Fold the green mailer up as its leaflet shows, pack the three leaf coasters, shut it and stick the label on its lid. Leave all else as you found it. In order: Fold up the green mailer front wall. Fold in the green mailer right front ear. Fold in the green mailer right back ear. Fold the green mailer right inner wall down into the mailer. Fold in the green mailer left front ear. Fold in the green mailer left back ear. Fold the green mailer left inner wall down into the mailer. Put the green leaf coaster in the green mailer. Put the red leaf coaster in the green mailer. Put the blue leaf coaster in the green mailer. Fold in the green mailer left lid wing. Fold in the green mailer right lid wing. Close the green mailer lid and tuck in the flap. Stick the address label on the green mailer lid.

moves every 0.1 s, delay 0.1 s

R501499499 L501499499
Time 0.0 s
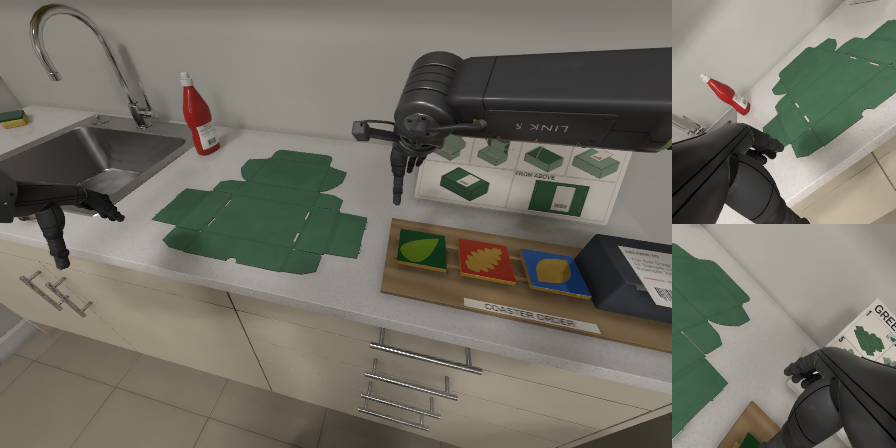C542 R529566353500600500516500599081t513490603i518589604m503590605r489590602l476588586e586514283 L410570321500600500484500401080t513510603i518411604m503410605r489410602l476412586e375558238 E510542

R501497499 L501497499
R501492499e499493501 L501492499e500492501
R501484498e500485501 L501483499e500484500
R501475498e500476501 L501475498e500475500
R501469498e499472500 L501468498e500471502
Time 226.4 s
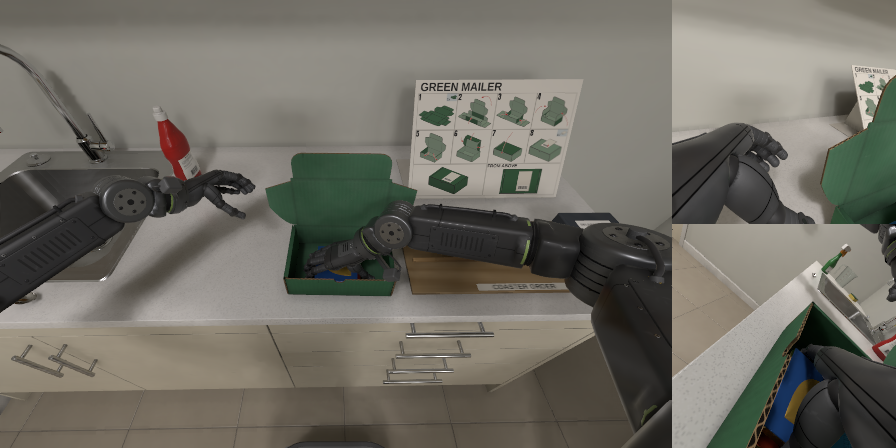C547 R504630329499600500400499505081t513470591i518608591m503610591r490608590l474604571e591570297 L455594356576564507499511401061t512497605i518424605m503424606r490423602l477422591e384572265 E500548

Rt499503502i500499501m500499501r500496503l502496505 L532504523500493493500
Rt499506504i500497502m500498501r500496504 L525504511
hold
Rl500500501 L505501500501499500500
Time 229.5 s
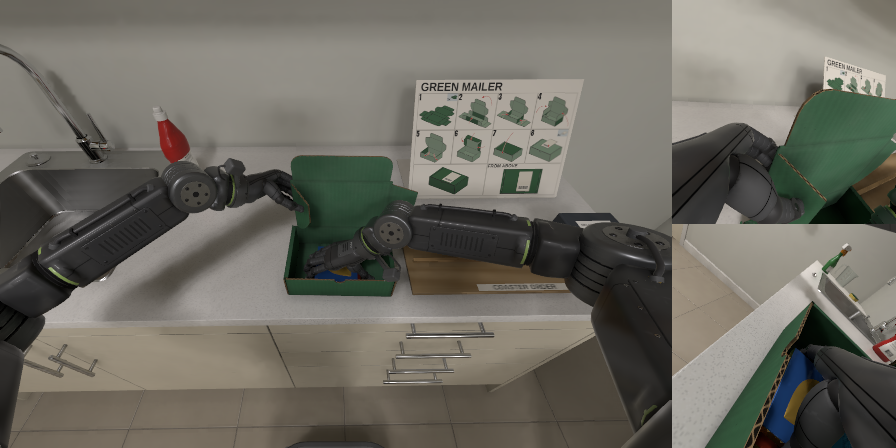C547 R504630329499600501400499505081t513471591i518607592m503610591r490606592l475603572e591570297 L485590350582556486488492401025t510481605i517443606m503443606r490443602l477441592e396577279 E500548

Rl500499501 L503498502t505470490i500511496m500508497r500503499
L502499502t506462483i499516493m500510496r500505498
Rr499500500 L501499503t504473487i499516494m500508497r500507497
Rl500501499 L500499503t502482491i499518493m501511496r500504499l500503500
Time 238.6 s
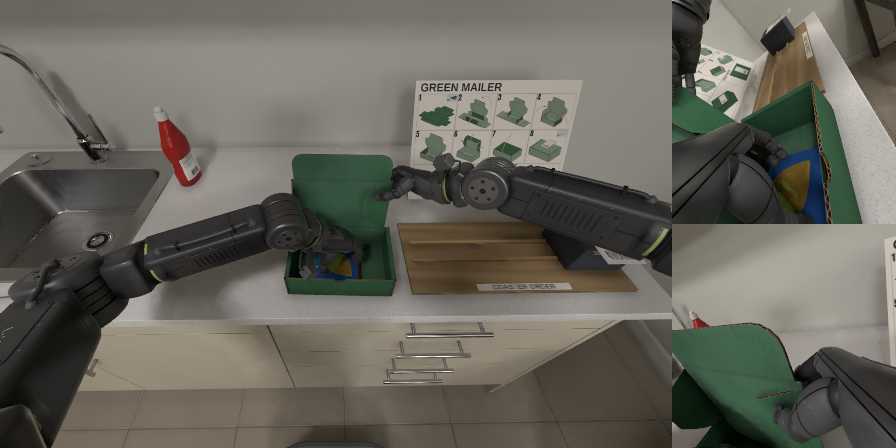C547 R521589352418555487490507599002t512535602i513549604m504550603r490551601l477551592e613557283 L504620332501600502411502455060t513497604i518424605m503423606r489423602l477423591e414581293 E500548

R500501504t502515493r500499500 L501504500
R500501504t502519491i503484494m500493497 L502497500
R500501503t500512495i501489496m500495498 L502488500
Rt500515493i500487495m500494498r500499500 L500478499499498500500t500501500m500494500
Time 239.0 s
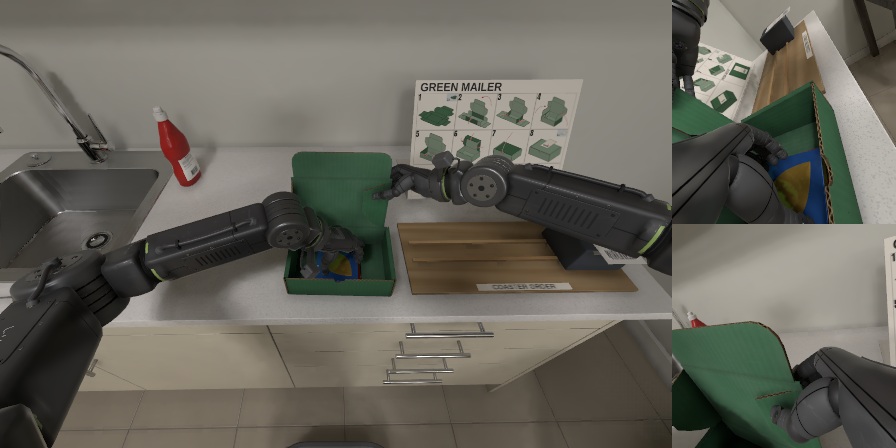C547 R521589353418555487490508599002t513534602i518549604m503549603r490550601l477549592e613557283 L505620331500600501411500454063t512497605i518424605m503417606r489423602l477423591e415581293 E500548

Rt500519491i499486493m500494497r500498500 L496470494498491498500t501501500m501504499
Rt500522489i500484493m501493497 L492466489496484497500m501508499
Ri500483492r500497499 L489465486494478496500m501508499
Rt500523488i499482492m501490496l500498500 L489467487494477496500e489483501
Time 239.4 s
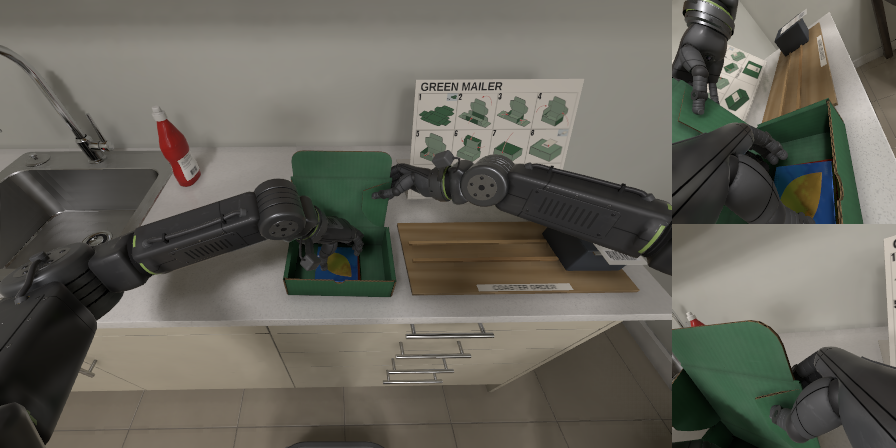C547 R521589353418555487490508599002t513534602i522548604m504549604r490549601l477549592e613557282 L503608328503600497419501442062t513498605i518424605m503422605r489423602l477423591e412577293 E500548

Rt499521490i495485494m500491497 L492477491496483497500m500502500
Rt500525487i495485493m500491496r500497499
Ri500483492
Rt501526487i499482492m500490495l500498500
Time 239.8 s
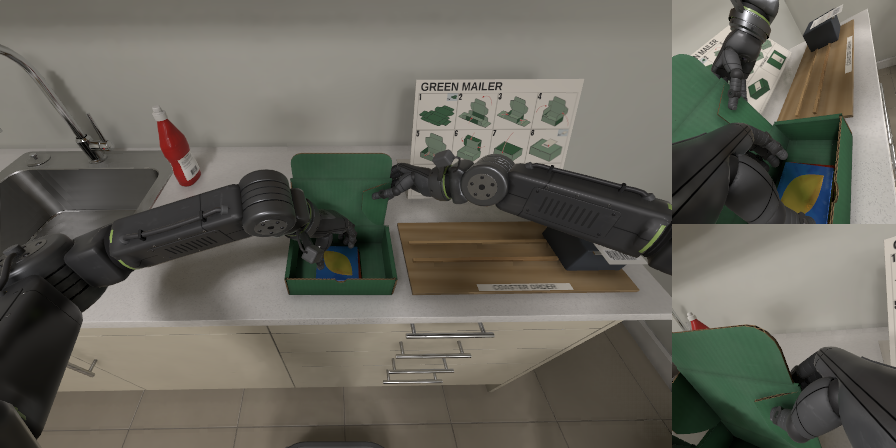C547 R521589353418555488490507599002t512534602i517548604m504548604r490549601l477548592e613557282 L501603326506600494428501430061t513498605i518424605m504424605r489423602l477423591e410574293 E500548

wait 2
Rt500526486i497484492r501497499l501497499
hold
L499499498
hold
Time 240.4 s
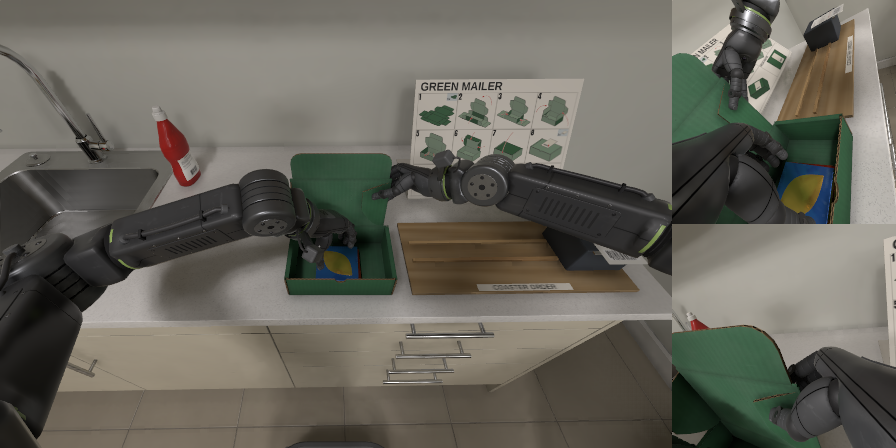C547 R521589353418555487490507599002t512533603i521547604m504547604r490548601l477546592e613557282 L501603326506600494428500430061t513498605i518424605m504424605r489423602l477423591e410574293 E500548

hold
hold
R499501499t499527486r500497499l502498499 L507477502504490500500t500499500i500503500m500503500r500503500l500502501e507475513
R499502499 L515454504508480500500t500498500m500501500r500504500e515448524
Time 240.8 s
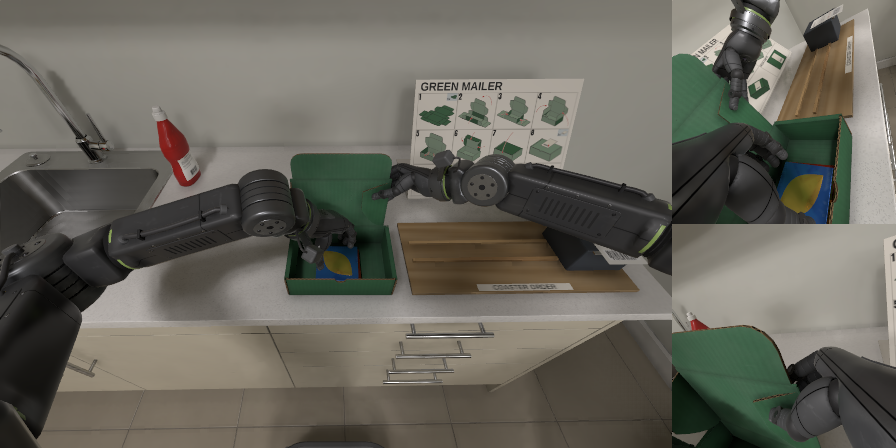C547 R521589353418555487490508599002t512533603i521546604m504547604r490548601l477546592e613557282 L501602326506600494428500430061t513498605i518424605m504424605r489423602l477423591e410574293 E500548

R499503498 L520435507511474500500t500485500i500509501m500504500r500503500e526423530
R499504498e498499502 L520430508511473500500t500497500i500501500m500502500e531413524
Rr500496498l501500500 L516429511510476499500t500491500i500505500m500504500e528407513
L512430517508479499500t500505500i500497500m500500499e524407501
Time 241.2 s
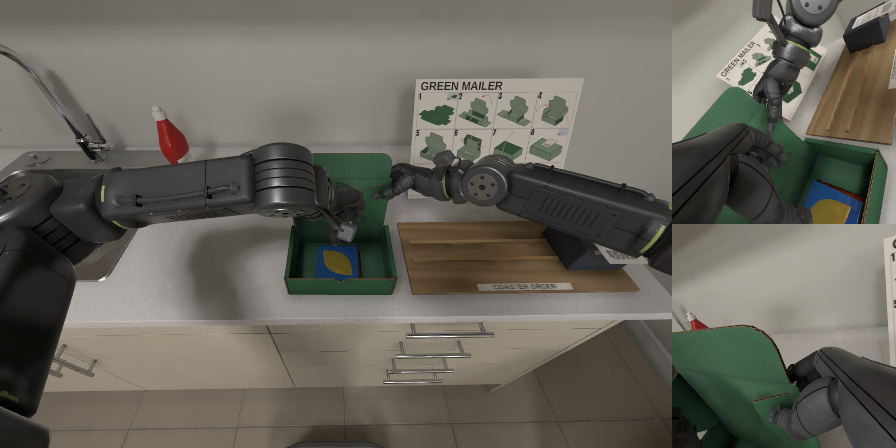C547 R521589353417555488490507599002t512533603i521546604m504547604r490548601l479546591e613556282 L507584329506600506448508415048t513489605i518430606m504427605r489426602l477425592e416552302 E500548

L509438529506484498500m500499500e522420493
L509448542504488498500e523434489
L509464555503493499500e524458493
L508478564e525482501
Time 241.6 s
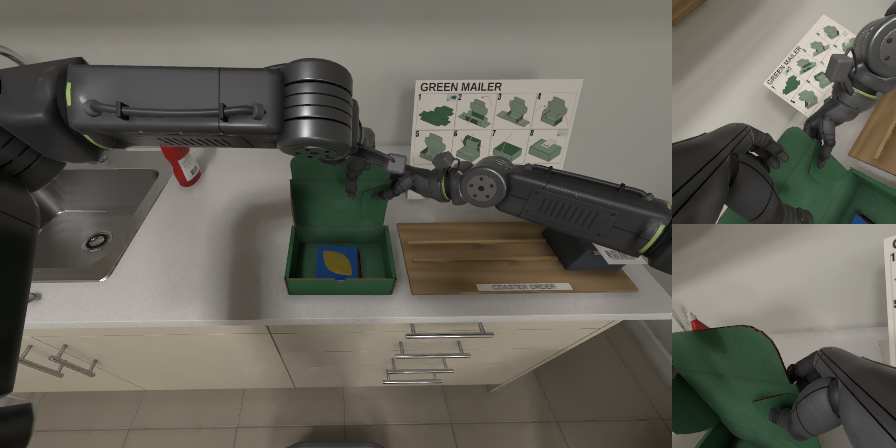C547 R521589353417555488490507599002t512533603i521546604m504547604r490547601l479547592e612556283 L511562340505599515469516406054t513494605i518428606m504427605r489426602l477425592e427520301 E500548

L505492568e524501507
L502504565
L498519546
L497531523
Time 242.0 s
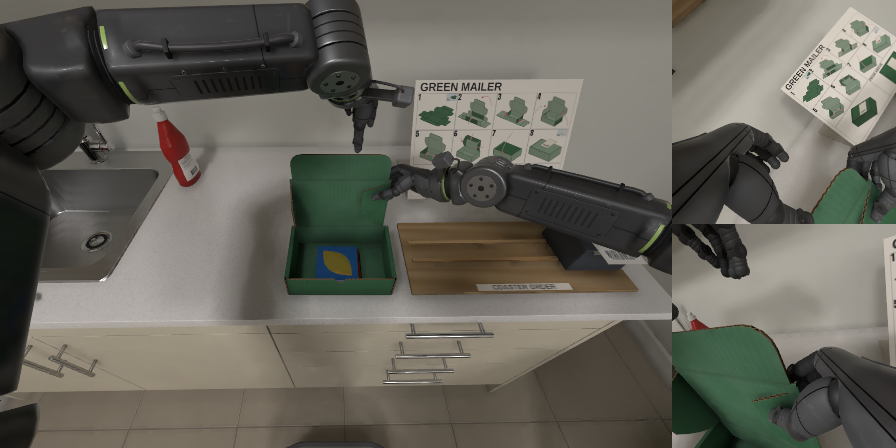C547 R521589353417555488490507599002t512533603i521546604m504547604r490547601l479547592e612556283 L513559362505599515471516406054t513494605i518427606m504427605r489426602l477425592e435522303 E500548

Ri495484492m500492496l499499499 L496531496504500499500
L497522478506500498500
L498514468508500497500
L498513466508500497500e484503497
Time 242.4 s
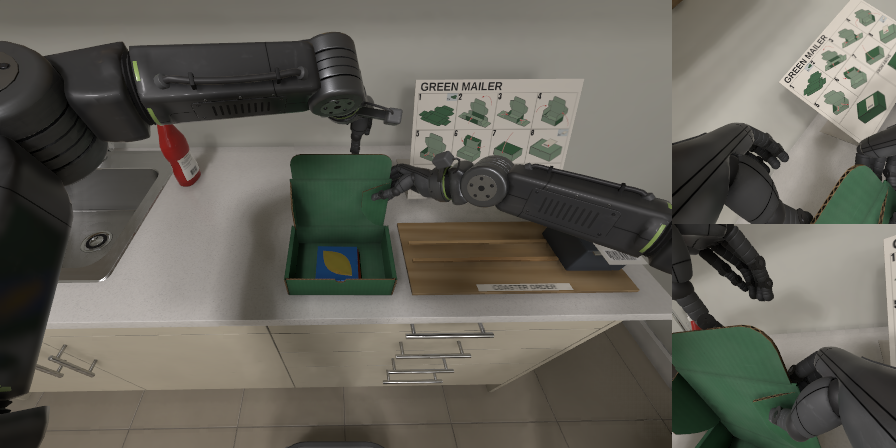C547 R521589353417555488490507599002t512532603i519546604m504547604r490547601l478546591e612556282 L513567363505598519471520406053t512493605i518427606m504427605r489426602l477425592e433526304 E500548

Ri498486493l501500500 L499517468509501497500t500503499e487505498
L499521472509501497500t501505499
Rt501530485i498490495 L499524479509501497500t501506499
Rt503532483i498494497m500494497r501495498l499498499 L499524486508500497500t501508499
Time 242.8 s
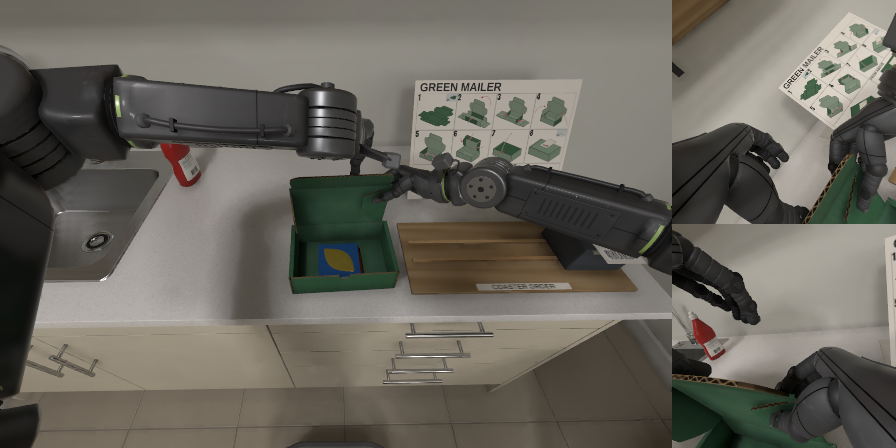C547 R521590353418555487489507599002t509529604i519541602m504546603r490549601l479549592e612556283 L512571353509595529471531409049t512489605i518427606m504427605r489426602l477425592e428527303 E500548

Rt506534483i499498499m500496498 L499523492507500497500t501511500
Rt508534483i500500501 L499522496506500498500t502513500
Rt510533484i500502501 L499519499505500499500t502516500
Rt512533484l498494499 L499516500504500499500t503518500
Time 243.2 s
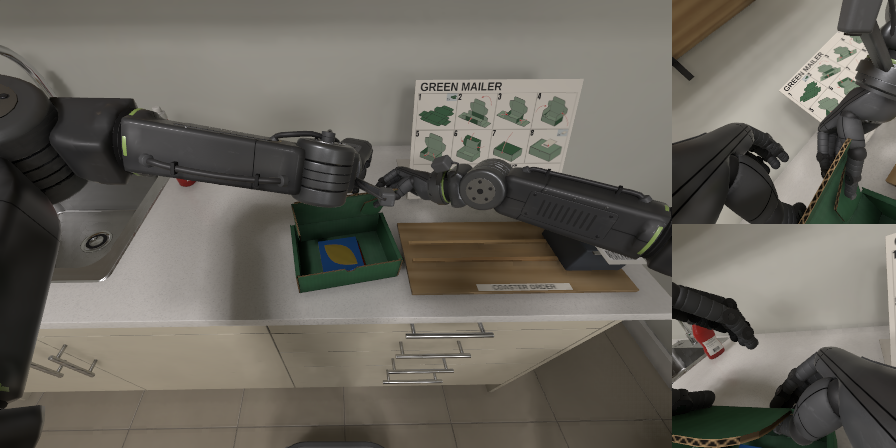C547 R521591353418556487489507599001t503528604i517538601m505546603r491552602l479554592e612557282 L512578350512592538472540412046t511485604i518427606m504427605r489426602l477425592e426532304 E500548

Rt514533484i499493495m499497498r500493497l497494499 L499513500503500499500t504520499
Rt515533484l496494499 Lt505521499
Rt516533484i500494497l495493499 Lt505523498
Rt517534484i501497499 Lt506522498
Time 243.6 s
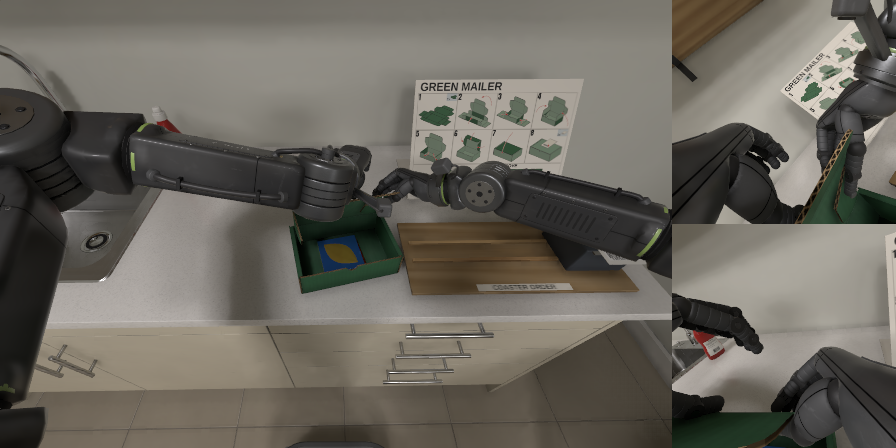C547 R521591353417555488489506599001t502528603i516537600m504546603r491553602l479556592e612557282 L512580351513590541473543414048t511488604i518427606m504427605r489426602l477425592e426534304 E500548

Rt518534483l494493499 L499507497t506523497
Rt519535483m500497499 L499506497500500500500t506524497
Rl493492499 L499497496497500501500t506525497e502493499
Rt520535482l492492499 L500488495493500502500t507525496e503486498
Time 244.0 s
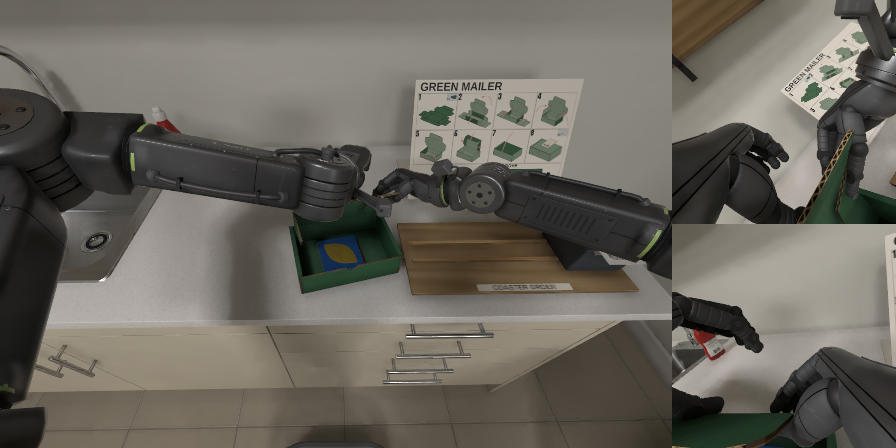C547 R521591352417555488489506599001t502527603i517536600m503546603r491552602l479556592e613557282 L512580351513590541473543414049t511489605i518427606m504427605r489426602l477425592e426534304 E500548

Rt520536482i500499499r500493497 L500481498491500503500t507523496e504482497
Rt520537481l491492499 L502476501491501502500t507519496e505483497
Rm500499500l491492499 L507475504490502499500t508513497e502490498
L511476505490504496500t508506497e504496500
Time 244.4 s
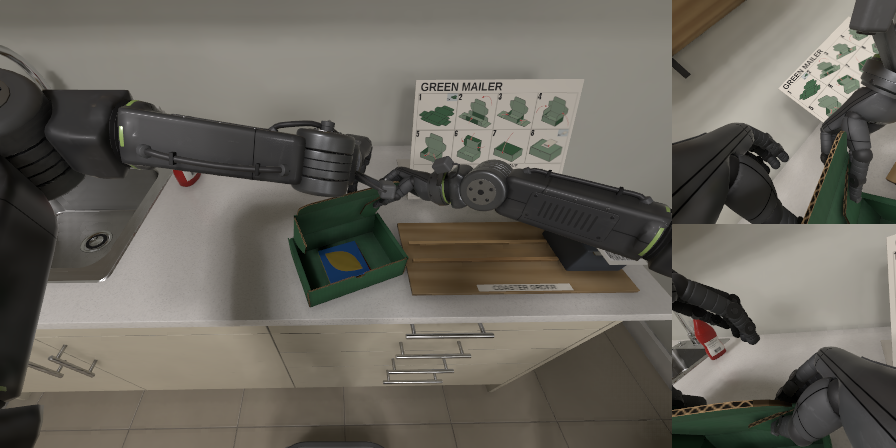C547 R521590352418555487489506599002t506527604i517537600m503546604r491552602l474551592e613557282 L513574351510594532471534410062t512502604i518427606m504427605r489426602l477425592e427528303 E500548

Rt516534482i500494497m500495498r500492496l504495500 L510482504t508504498
Ri500492496r500492496l506497500 L506490501496502497500
Lt503501499
Lt501500500
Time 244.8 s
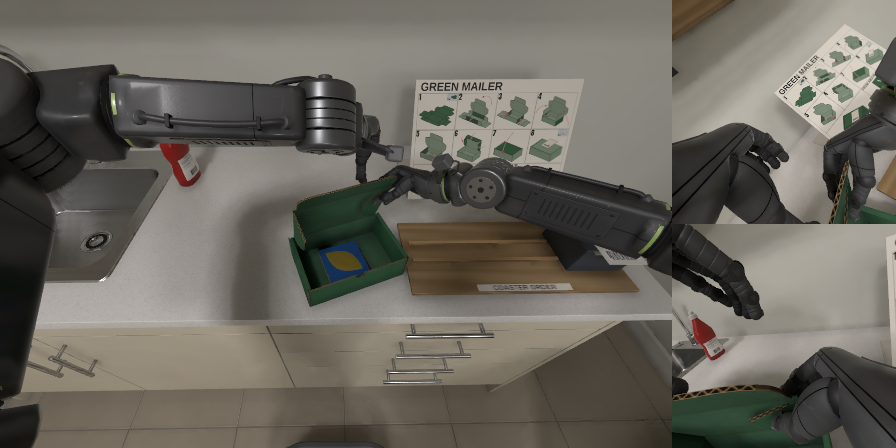C547 R521590353418555487489507599002t507529604i516539601m503548604r491553601l475546592e613556282 L516569352515596524469528409065t518504602i518427606m504427605r489426602l477425592e428527303 E500548

Lt500500499
Rt517533482r500493497 L499500499t499500500
L499493500t497499500
L498480501t497499500
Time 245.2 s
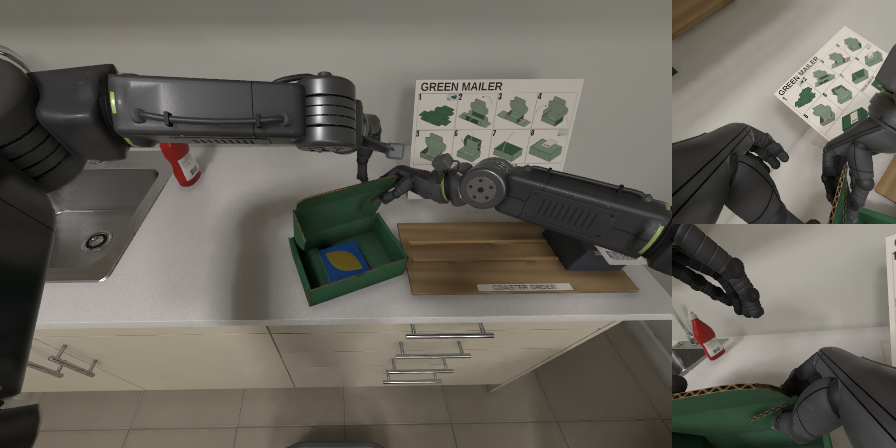C547 R521590353418555487489507599002t507529604i517540601m503548604r491554601l477545592e612556282 L516568352515596524470527409063t517503601i518427606m504427605r489426602l477425592e428527303 E500548

L495474490500502502500t496499500
L490479468500505505500t497493502
L486488447500507507500t498492503e481483487
Ri500490494 L482494436500508509500t499493502e479482485
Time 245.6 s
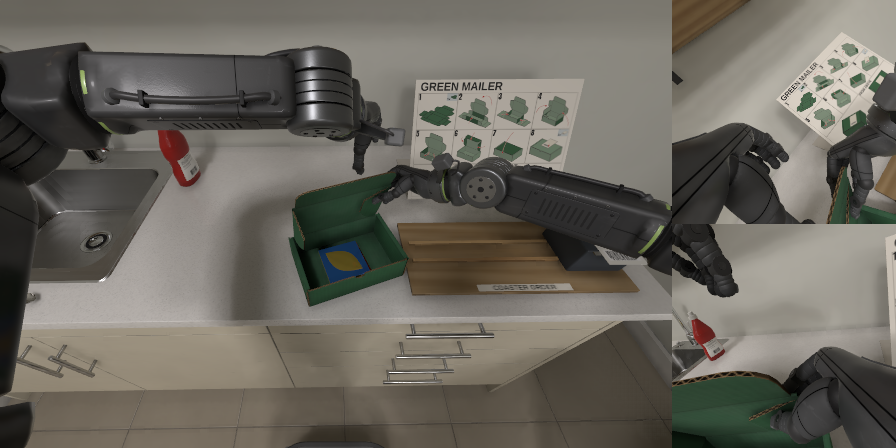C547 R521590353417555487489507599002t508529604i517540602m503548604r491554601l477545592e612556282 L514561347513596523466526410059t513499603i518427606m504427605r489426602l477425592e426524301 E500548

L481499433500510510500t500497501e480476481
L479506435499513512500e481475479
L477518442500518514500e478484482
L474531451500523515500e474500487
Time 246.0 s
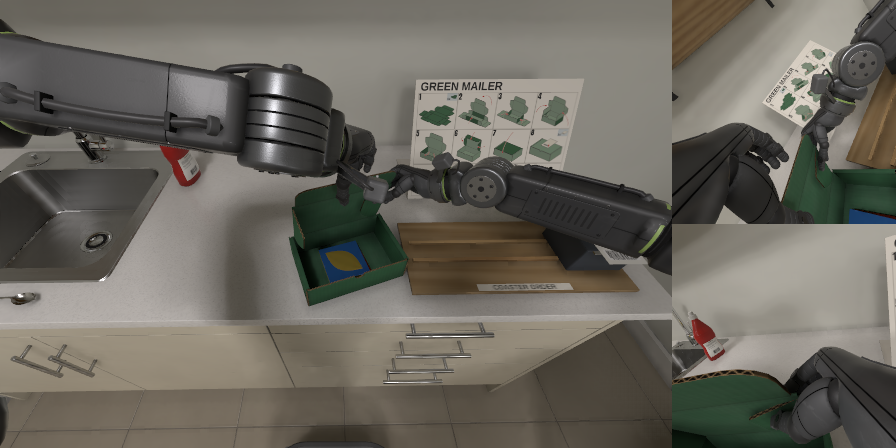C547 R521590353417555487489507599002t508529604i516540601m503548604r491553601l477545592e613556282 L507561325505597523452523415055t513494604i518427606m504427605r489426602l477425592e419516295 E500548

L472544462501527516500e471517492
L471552470502528515500e469532496
L472558481503527513500e469540497
L473562491505524510500e469545496
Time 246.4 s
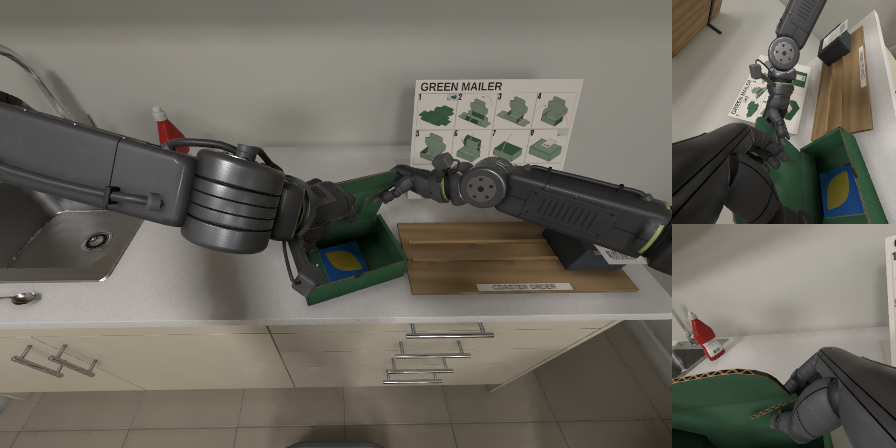C547 R521590353417555487489507599002t508529604i516540601m503548604r491553601l477545592e612556283 L498576313495596526426514435055t513494604i518427606m504427605r489426602l477425592e410520292 E500548

L474565499505522507500e471545492
L475566503506521505500e471545488
L478563506505517503500e476542488
L482557508503511502500e486538492
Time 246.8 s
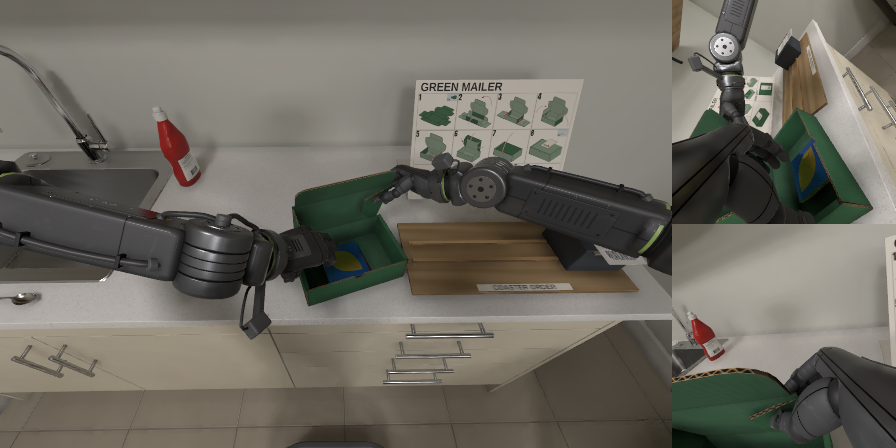C547 R521589353418555487490507599002t508529604i516540601m503548604r491553601l477545592e613556283 L489601313495594534409510459055t513494604i518427606m504427605r489426602l477425592e398538288 E500548

R500501499 L486549508e493531496
R500500499 L490541505
R500499499 L490530501499501500500
R500498499 L488516499498502500500
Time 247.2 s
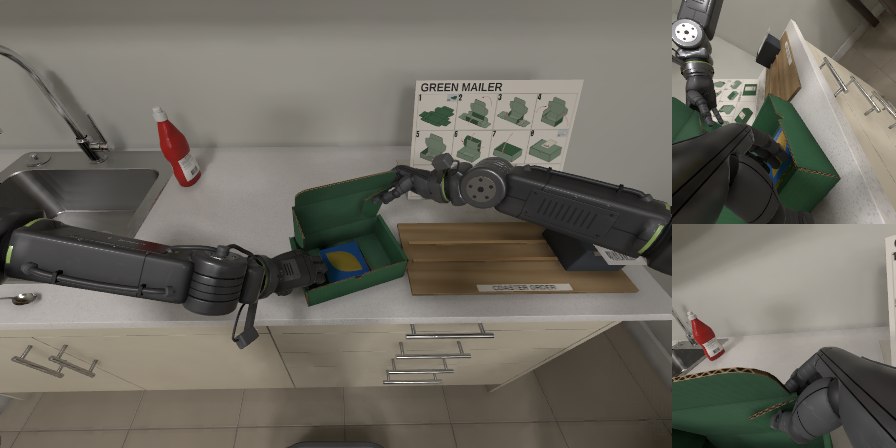C547 R521590353418555487490507599002t508530604i516541601m503548604r491553601l477545592e613556282 L485616316496594535407510464055t513494604i518427606m504427605r489426602l477425592e395549287 E500548

L487506499497505501500
Ri501488494r499495498 L486500502495507501500
R500498498 L487498506494509501500
L487498509493510501500e500474498
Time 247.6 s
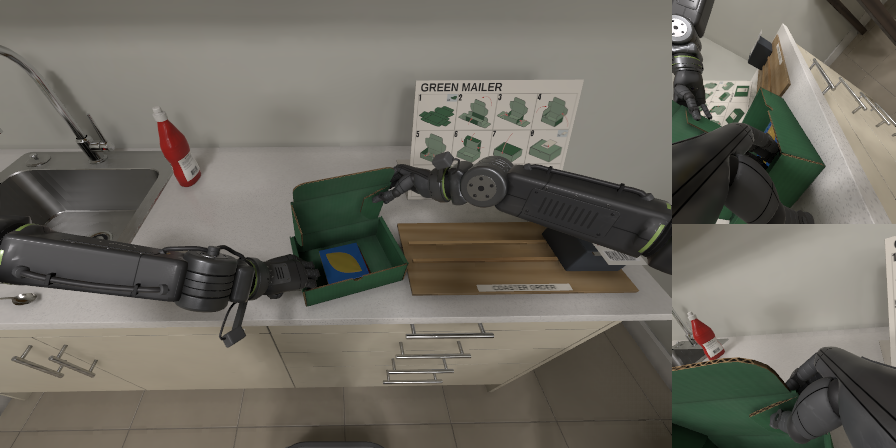C547 R521589353418555487490507599002t509530604i516542602m503547604r490552601l477545591e613556282 L480618316498595531405507471055t513494604i518427606m504427605r489426602l477425592e393545284 E500548

R500498499i500486492r500495498 L487498509493510502500e505472501
Rt515528485i500486493m501495498 L487498509493510502500e510468504
R500498499t513522490i500489494m501497499r500496498 L488499507492511503500m500501500e518463509
Rl501503501 L490498508493510502500e525459512
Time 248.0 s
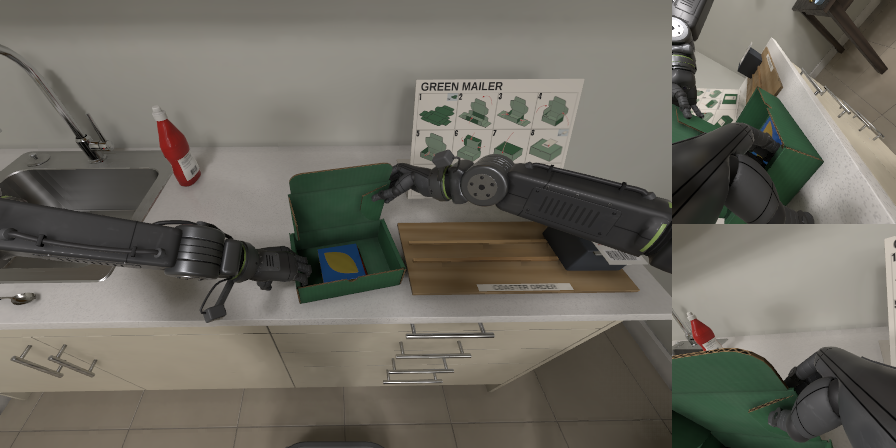C547 R521589353418555487490508599002t512530604i518543603m503547604r490551600l476543591e613556282 L476617319499597524402504481056t513494604i518426606m503426605r489426602l477425592e394537284 E500548

Rt510523489i499487493 L491498509495507502500e522467510
Rt509526487i500484491m500495497r501498499 L493498509498504502500r500501500e514481506
Rt508529485i500482490m500494497 L495498505498503502500i500503499m500502499e506495503
Rt507530484i498481489 L498499501499502501500m500503499e500502501
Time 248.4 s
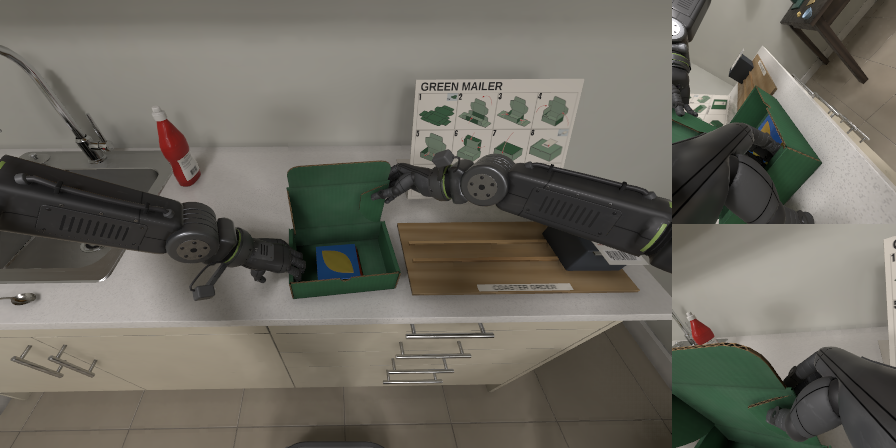C547 R521589353418555487490508599002t514531604i518544603m504547604r490550599l476542590e612556282 L473617322498598518401500490056t513494604i517426605m503426605r489426602l477425592e400526287 E500548

Rl502504501 Lr500502500e500502501
Ri498480488 Lm500502500r500501500
hold
hold
Rt506529484l503504501 L505486496500495500500i501502501e506486499
